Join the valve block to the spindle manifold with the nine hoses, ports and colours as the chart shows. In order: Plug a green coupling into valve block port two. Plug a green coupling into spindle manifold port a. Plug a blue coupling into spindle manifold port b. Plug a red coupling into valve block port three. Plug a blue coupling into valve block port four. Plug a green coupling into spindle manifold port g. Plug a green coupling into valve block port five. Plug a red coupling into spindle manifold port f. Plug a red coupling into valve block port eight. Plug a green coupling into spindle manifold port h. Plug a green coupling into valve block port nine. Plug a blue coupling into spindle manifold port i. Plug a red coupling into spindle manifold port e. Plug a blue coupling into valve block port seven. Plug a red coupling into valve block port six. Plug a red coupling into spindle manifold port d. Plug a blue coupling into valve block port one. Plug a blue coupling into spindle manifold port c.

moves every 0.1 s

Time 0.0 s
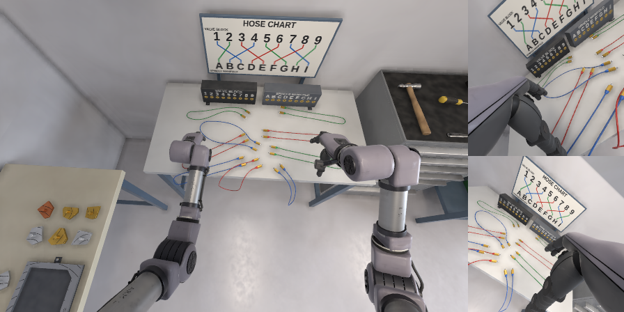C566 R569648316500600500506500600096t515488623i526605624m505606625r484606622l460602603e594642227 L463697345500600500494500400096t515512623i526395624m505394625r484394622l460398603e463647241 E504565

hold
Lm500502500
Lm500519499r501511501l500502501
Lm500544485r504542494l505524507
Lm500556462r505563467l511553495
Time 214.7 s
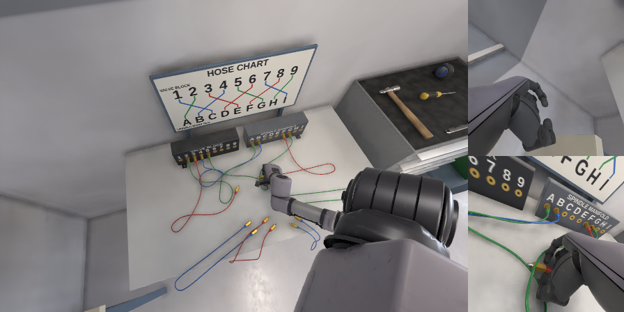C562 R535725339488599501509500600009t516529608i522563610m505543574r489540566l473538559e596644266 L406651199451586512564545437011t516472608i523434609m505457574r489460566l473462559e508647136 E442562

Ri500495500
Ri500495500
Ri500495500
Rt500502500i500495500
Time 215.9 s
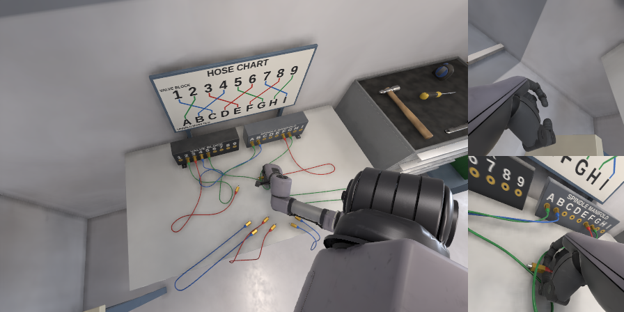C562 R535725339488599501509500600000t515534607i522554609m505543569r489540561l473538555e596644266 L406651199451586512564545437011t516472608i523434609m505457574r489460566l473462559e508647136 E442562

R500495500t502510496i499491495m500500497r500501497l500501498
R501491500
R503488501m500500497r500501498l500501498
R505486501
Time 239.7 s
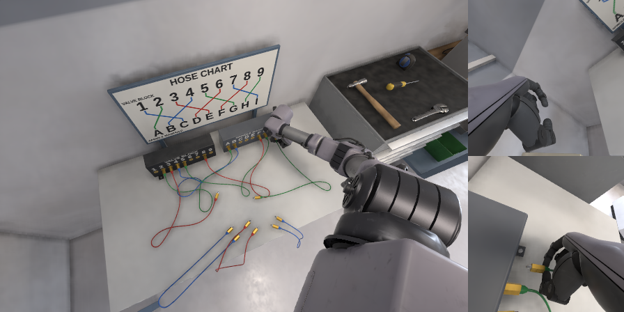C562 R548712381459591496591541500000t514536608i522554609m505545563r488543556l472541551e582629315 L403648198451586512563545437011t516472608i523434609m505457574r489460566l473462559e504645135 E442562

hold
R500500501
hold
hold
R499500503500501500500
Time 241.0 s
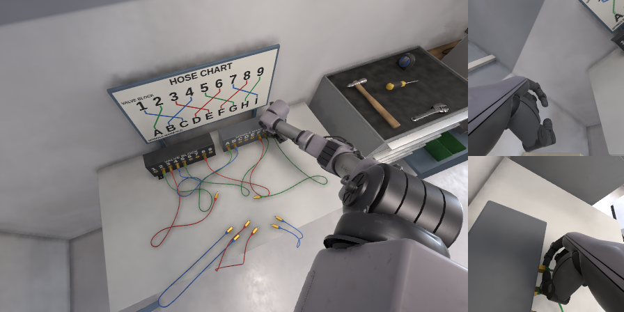C562 R545712388459591497591541500000t514536608i522555609m505545563r488543556l472541551e573630318 L403648198451586512563544437011t516472608i523434609m505457574r489460566l473462559e504645135 E442562

R495496508
hold
hold
R496497506
hold
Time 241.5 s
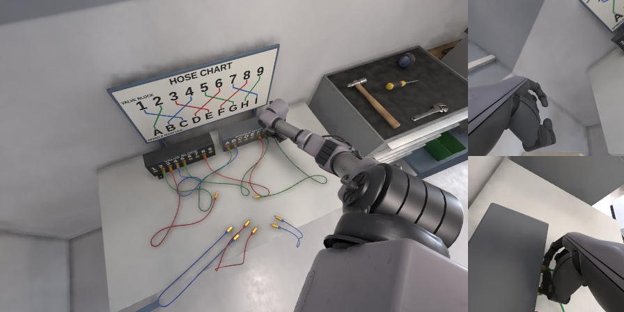C562 R545712388459591497591541499000t514536607i522555609m505545563r488543556l472541551e572630318 L403648198451587512563544437011t516472608i523434609m505457574r489460566l473462559e504645135 E442562

Rt506515492i499484489
R495497507t506518490i498481486
R494496509t507519489i499480485
R492495511
R490494513
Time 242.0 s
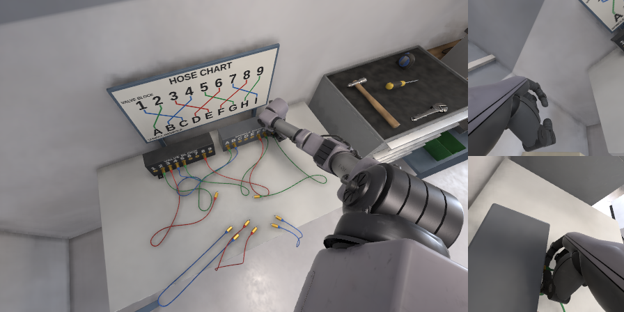C562 R544712389460591496591540499000t513537607i522555609m505545563r488543556l472541551e571630319 L403648197451587512563544437011t516472608i523434609m505457574r489460566l473462559e504645135 E442562

R488494516t505518490i498480486
R489494515
R488493516
R488493516
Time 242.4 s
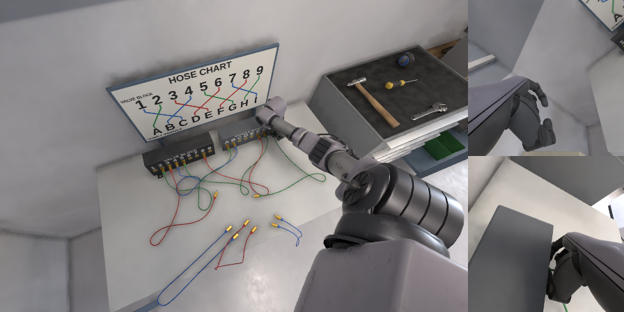C563 R548713390460592496592540498000t512538607i522555609m505545563r488543556l472541551e571632320 L406650198451587512563544436011t516472608i523434609m505457574r489460566l473462559e507646135 E442562

R488493516
hold
R489494511
hold
hold
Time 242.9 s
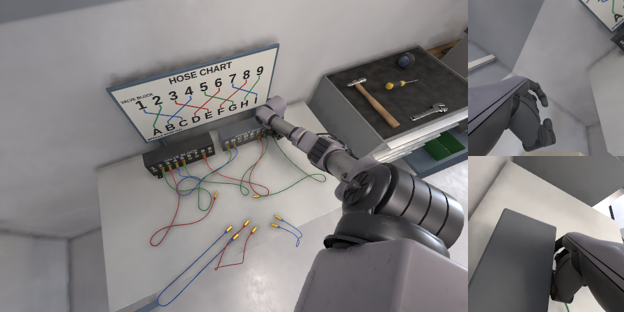C563 R547713392460592497592540498000t508539607i522556610m505545563r488543556l472541551e570632320 L406650198451587512563544436011t516472608i523434609m505457574r489460566l473462559e507646135 E442562

R491495509
R492497506
R495499502
R497501498
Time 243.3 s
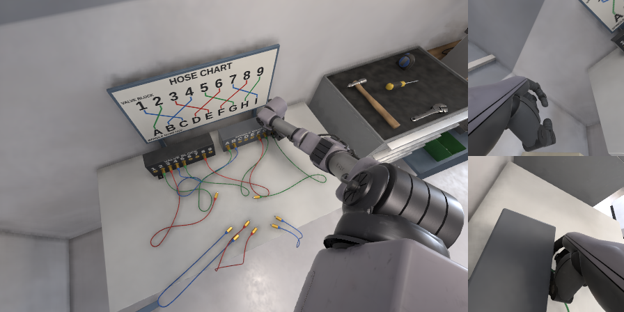C562 R544711391460591497591540499000t508539607i522556610m505545563r488543556l472541551e568630319 L403648198451587512563544437011t516472608i523434609m505457574r489460566l473462559e504645135 E442562

R499502495
R500503494
hold
hold
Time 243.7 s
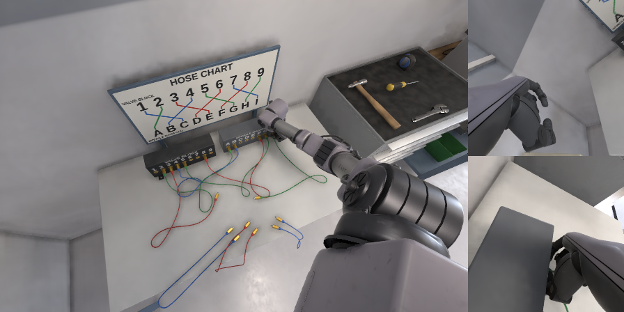C562 R544712390459591498591541500000t510538607i522555610m505545563r488543556l472541551e571630318 L403648198451586512563545437011t516472608i523434609m505457574r489460566l473462559e504645134 E442562

hold
R499502498t504509495i499489493
R499502499t500501500i500499500
Rt500499500i500501500
R498501499
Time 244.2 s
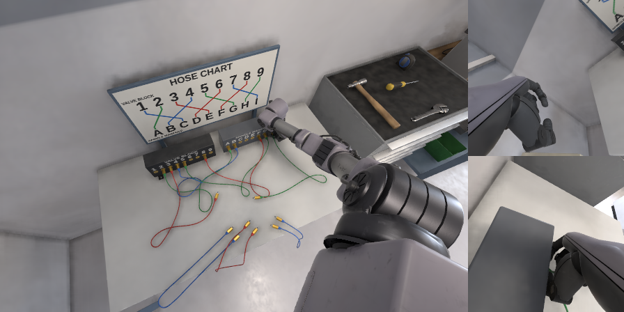C562 R544712390459591497591541500000t509536608i522556610m505545563r488543556l472541551e570630318 L403648198451586512563545437011t516472608i523434609m505457574r489460566l473462559e504645135 E442562

Rt501499500i500501500
Rt501499500i500501500
Rt501495500i501505500m500500501
Rt504494500i501506499m500499505r500498505l500498504
R500499499t505494501m500499506r500499505l500499504
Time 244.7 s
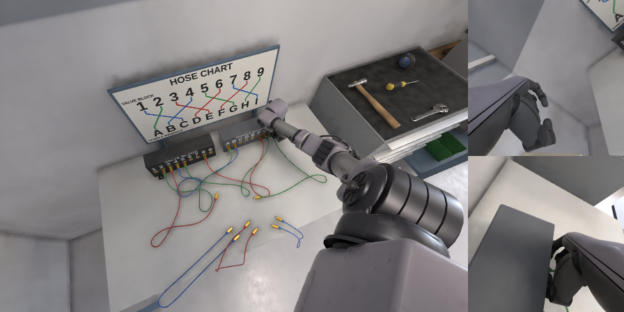C562 R544712390459591497591541500006t511532608i522561610m505545564r488542556l472540552e570631318 L403648198451586512563545437011t516472608i523434609m505457574r489460566l473462559e504645135 E442562

R502497499t504499501i500502500m500500506r500499505l500499504
R505492498i500499500m500500506r500499506l500499504
R507487496t501500500i500499500m500499505l500499504
R509482490500499500500t500497500i500503500m500499504r500499504l500499503
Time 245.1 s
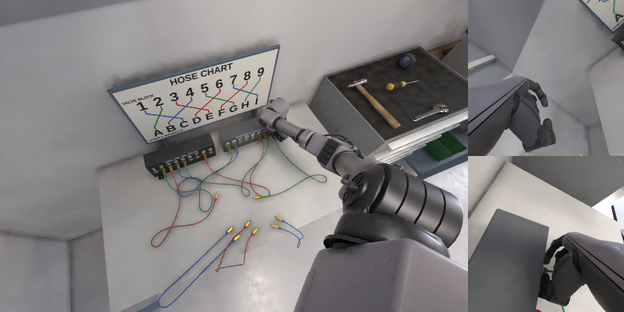C562 R545710389459591497591541500008t515531608i522562610m505544571r489540563l473539557e575629318 L403648198451586512563545437011t516472608i523434609m505457574r489460566l473462559e504645134 E442562

R509479483500497500500t500497500l500499502
R506480474502492499500t500497500
R501484465504486498500
R496491456505478498500
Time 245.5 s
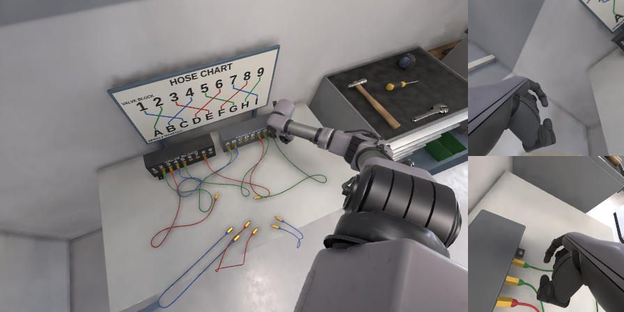C562 R548701379461592497591539511012t515527608i523566610m505544574r489540566l473537559e592620317 L403648198451586512563545437011t516472608i523434609m505457574r489460566l473462559e504645134 E442562

R491497449507471497500
R488501449508469497500
R487503449508468497500
R488504452509468497500
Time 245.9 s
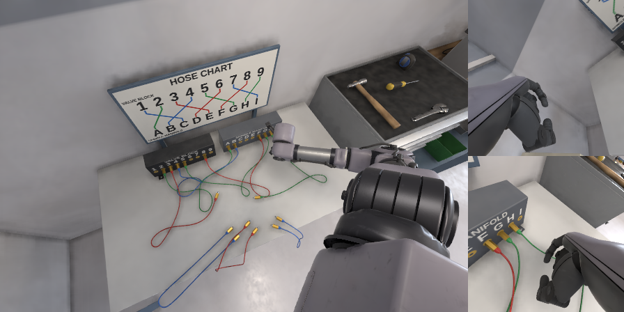C562 R544701361467594492582532547013t515527608i523566610m505544574r489540566l473537559e603622304 L403648198451586512563545437011t516472608i523434609m505457574r489460566l473462559e504645135 E442562

R488504451509468496500
R488504450509469496500
R487504451509469497500
R487504449510467497500
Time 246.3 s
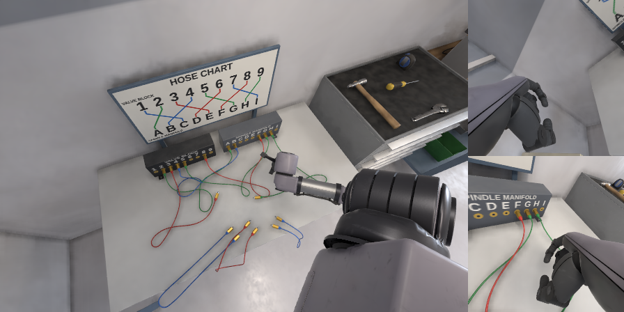C562 R539702339477597492550519584013t515527608i523566610m505544574r489540566l473537559e605631278 L403648198451586512563545437011t516472608i523434609m505457574r489460566l473462559e504645135 E442562

R487504446510466496500
R488505449509468496500
R489506455508471497500
R491508467507477498500
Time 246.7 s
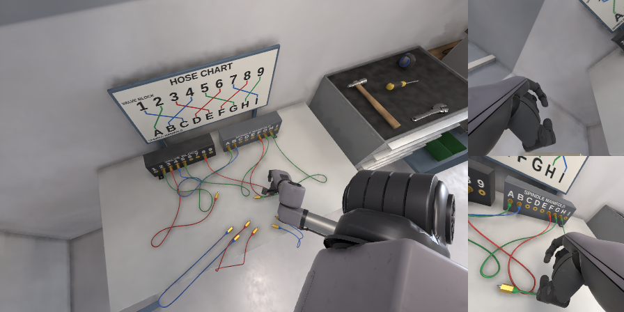C562 R535704318486599496508505600013t515527608i523566610m505544574r489540566l473537559e603633248 L403648198451586512563545437011t516472608i523434609m505457574r489460566l473462559e504645135 E442562

R494511479505483499500
R496514490502490499500
R498515499501496500500
R499512504
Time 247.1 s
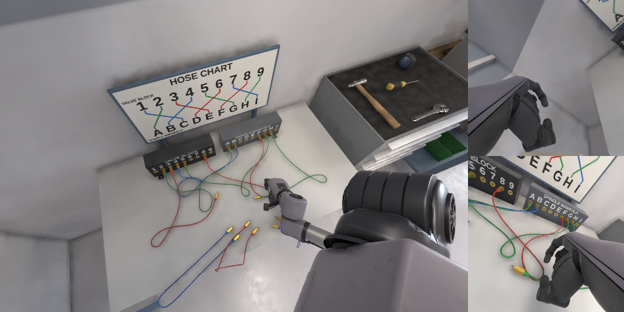C562 R533709313488599499492500600013t515527608i523566610m505544574r489540566l473537559e601633241 L403648198451586512563545437011t516472608i523434609m505457574r489460566l473462559e504645135 E442562

R500508504
R500504502
hold
hold
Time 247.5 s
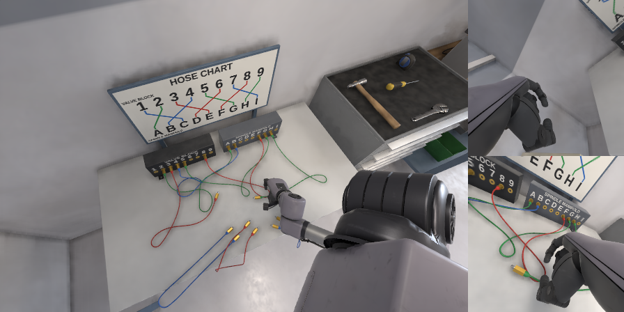C562 R533711314488599499492500600013t515527608i523566610m505544574r489540566l473537559e601633243 L403648198451586512563545437011t516472608i523434609m505457574r489460566l473462559e504645135 E442562

hold
R494502499500499500500
R487505498
R477509497500498500500
R472511496
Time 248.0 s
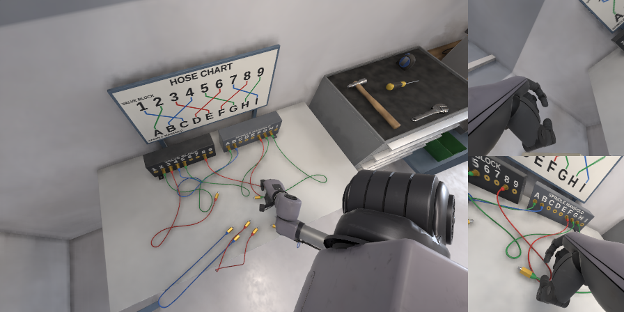C562 R528713313488599499491500600013t515527608i523566610m505544574r489540566l473537559e595636241 L403648198451586512563545437011t516472608i523434609m505457574r489460566l473462559e504645135 E442562

R472514496500498500500
R477516496
R486517497
R493517499
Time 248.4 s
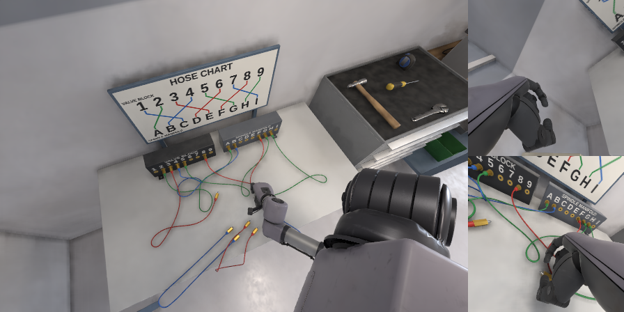C562 R518719312488599499489500599013t515527608i523566610m505544574r489540566l473537559e585641239 L403648198451586512563545437011t516472608i523434609m505457574r489460566l473462559e504645135 E442562

R500513500
R503508501
R506504501
R509502500
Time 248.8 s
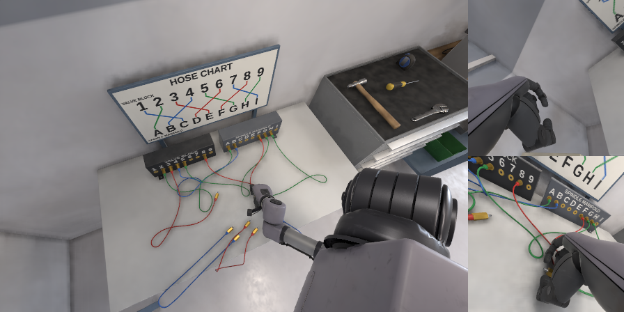C562 R519723312488599499489500599013t515527608i523566610m505544574r489540566l473537559e585642240 L403648198451586512563545437011t516472608i523434609m505457574r489460566l473462559e504645135 E442562

R513501501
R515501501
R515500502
R515500501
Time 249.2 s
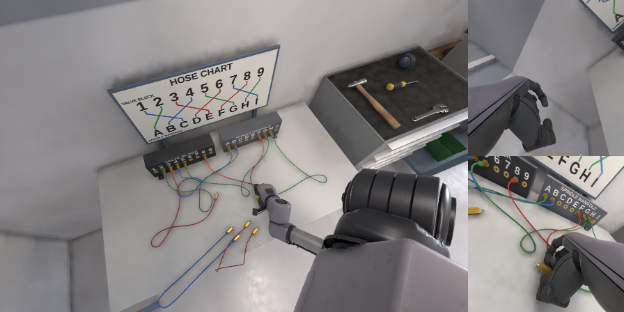C562 R524723312488599499489500599012t515527608i523566610m505544574r489540566l473537559e590640242 L403648198451586512563545437011t516472608i523434609m505457574r489460566l473462559e504645134 E442562

R513501501t500500501
R510501501
R503501500
R497501500
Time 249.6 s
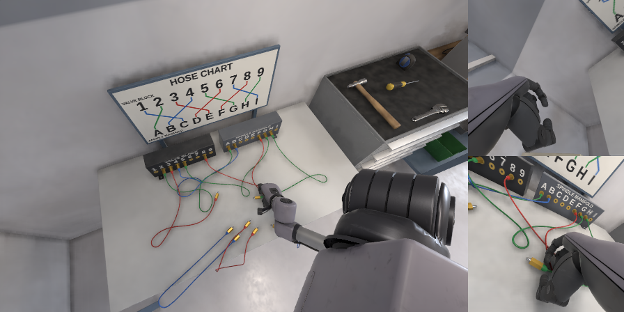C562 R528723313488599499489500599012t516528608i523566610m505544574r489540566l473537559e593638243 L403648198451586512563545437011t516472608i523434609m505457574r489460566l473462559e504645134 E442562

R495501499
R495502499
hold
R498502500
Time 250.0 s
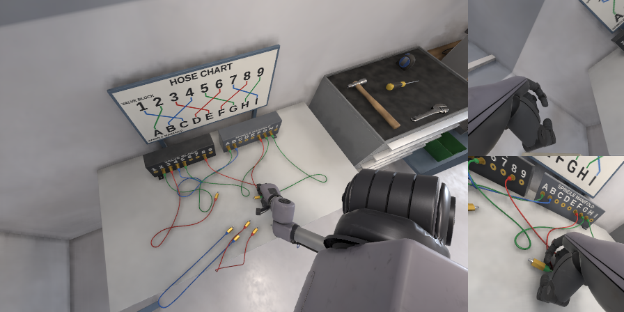C562 R527723313488599499489500599011t515528608i523565609m505544574r489540566l473537559e592639242 L403648198451586512563545437011t516472608i523434609m505457574r489460566l473462559e504645135 E442562

Rt501498501
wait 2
R498500500
R498499501
R498500501
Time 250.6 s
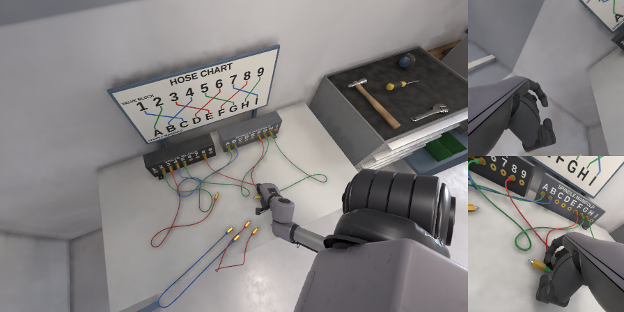C562 R526723313488599499489500599013t516527608i523566610m505544574r489540566l473537559e591639242 L403648198451586512563545437011t516472608i523434609m505457574r489460566l473462559e504645135 E442562

R500502501t500499501
hold
Rt500500501
Rt500502501i500498500
Rt499505500i499495500
R500502500
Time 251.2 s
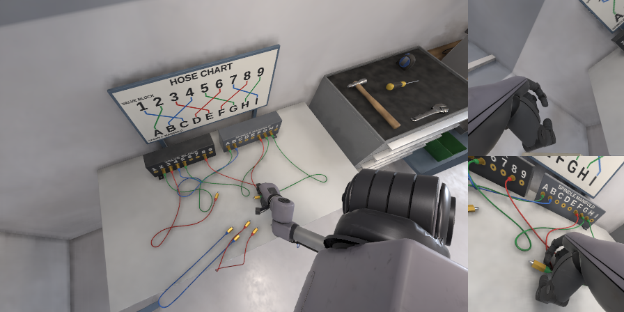C562 R526723313488599499489500599011t516528608i522564610m505544574r489540566l473537559e591639243 L403648198451586512563545437011t516472608i523434609m505457574r489460566l473462559e504645135 E442562

Ri499495500
Rt500502500i500495500
Ri499495500
Rt500502500i499495500
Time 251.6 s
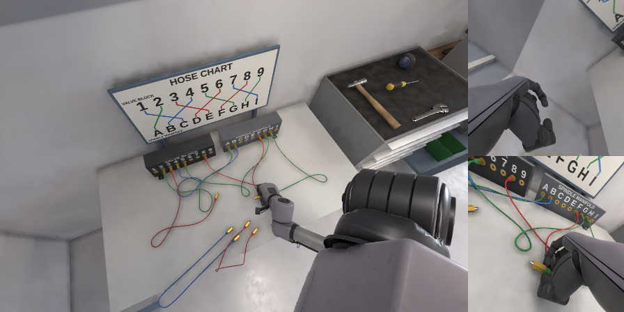C562 R526723313488599499489500599004t515531608i522558610m505544574r489540566l473537559e591639243 L403648198451586512563545437011t516472608i523434609m505457574r489460566l473462559e504645135 E442562

Rt500501501i500499500
Rt501503499i500496498
Rt501507497i499493496m500500497r500500497l500500498
Rt501510496i499490494
